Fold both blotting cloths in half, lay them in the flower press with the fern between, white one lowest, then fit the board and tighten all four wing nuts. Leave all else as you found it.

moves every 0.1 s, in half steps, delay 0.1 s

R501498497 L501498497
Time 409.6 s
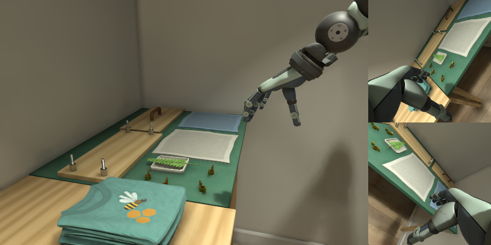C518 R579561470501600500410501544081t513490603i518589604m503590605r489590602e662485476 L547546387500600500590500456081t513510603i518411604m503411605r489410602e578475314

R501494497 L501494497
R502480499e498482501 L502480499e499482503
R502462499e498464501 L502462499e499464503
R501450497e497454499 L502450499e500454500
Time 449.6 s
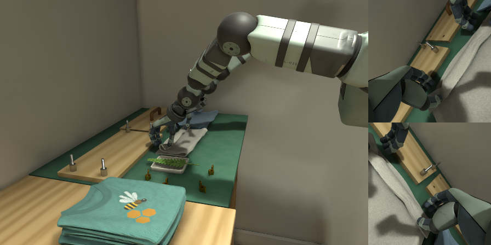C518 R498588504497600501403497522028t513519604i518560605m503560605r490560602e579493490 L482589463498600501589502455029t513482604i517441605m503440605r489440602e530498401

R541430484t500498500i500502500m500502500r500502500 L541430484t500501500i500498500m500498500r500498500
R561446476t500495500i500505500m500505500r500505500 L565446479t500504500i500495500m500495500r500495500
R573470472t500494500i500505500m500505500r500505500 L576470475498500501500t500505500i500495500m500495500r500495500e507466477
R564486477 L567486480
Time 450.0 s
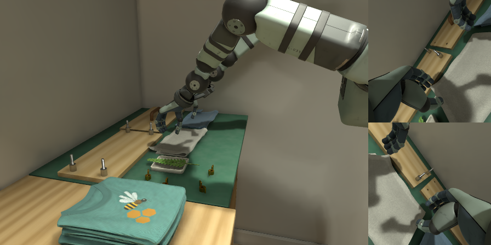C518 R508576501497600501403497522037t512515604i518564605m503564605r490565602e586478488 L493577460498600501589503455037t513486604i518436605m503436605r489435602e533487395

R543492484 L546494487
R523498493 L523498493
R508498498
L502498499
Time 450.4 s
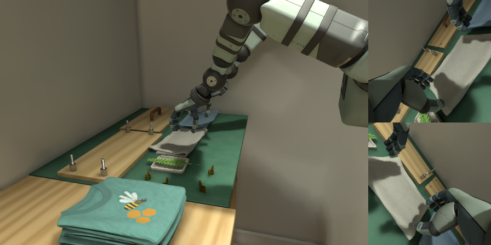C518 R515575498497600501403497522044t512511604i518567605m503568605r490568602e588474487 L501576458497600501589503455044t513489604i518433605m503433605r489432602e533485394

hold
hold
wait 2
R502500499500502500500
hold
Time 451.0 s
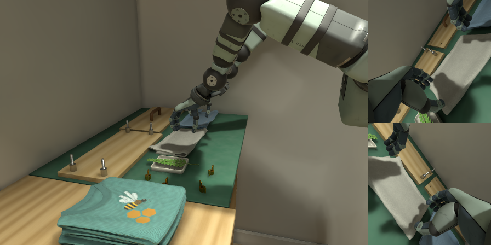C518 R515575498497600501403497522044t512511604i518567605m503568605r490568602e588474487 L501576458498600501589503455044t513489604i518433605m503433605r489432602e533485394

R502500499500500500500
hold
hold
R505514496 L504514499
R507532496 L505532496
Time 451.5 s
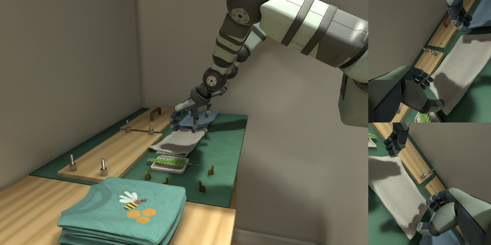C518 R516576497497600501403497523044t512511604i518567605m503568605r490568602e588475487 L501577458498600501589503455044t513489604i518433605m503433605r489432602e533485394

R508552493 L504552494502500499500
R508560491 L504560492
R508552491 L504552492
R507536496 L503536495501502502500
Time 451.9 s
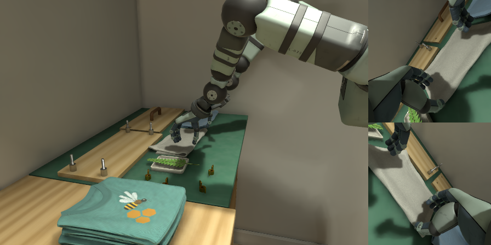C518 R517588496498600501403497523044t512511604i518567605m503568605r490568602e583482487 L501588456498600501589502455044t513489604i518433605m503433605r489432602e531492396

R506516498 L503518497
R504504499
hold
hold
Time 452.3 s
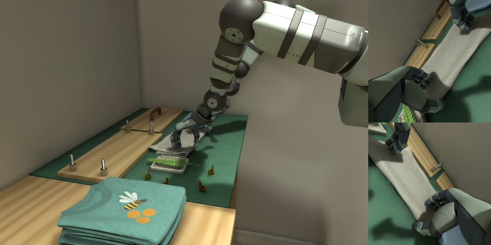C518 R517590496497600501403497523044t512511604i518567605m503568605r490568602e582483488 L501591456497600501589503454044t513489604i518433605m503433605r489432602e530494396

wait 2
R502500499
R502502499 L503502501
R502504499 L503504501
R502504499 L502506499
